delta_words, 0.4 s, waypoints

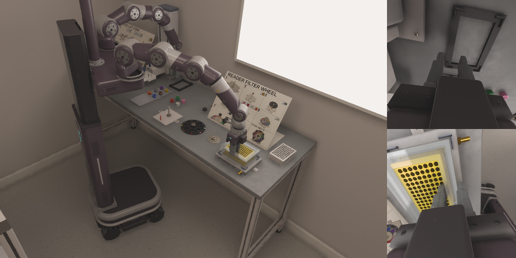R 237 933 1092, 0 100 0, -70 0 -72, 22. L -84 944 1903, -1 100 0, 73 1 -68, 30. Base. Camera 1014, 3 59 80, 100 -4 0

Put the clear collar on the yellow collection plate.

R down 1 open 20 L right 0 B500500500
